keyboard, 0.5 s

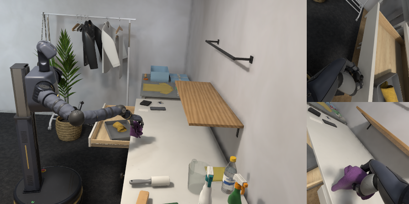R -66 828 1671, 17 98 12, 81 -21 56, 17, tips 15 30 125, 21 62 126, 4 61 125, -12 56 122, -28 58 109. L -455 1012 2121, 94 28 -19, 6 -69 -72, 17, tips 15 -31 123, 20 -62 124, 5 -64 125, -13 -62 122, -27 -63 110. Base. Camera 1042, 2 35 94, 100 -6 0

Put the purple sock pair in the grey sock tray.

R> a36 w63 l1 x3 L> a11 r1 s1 x15 index 0 -1 1
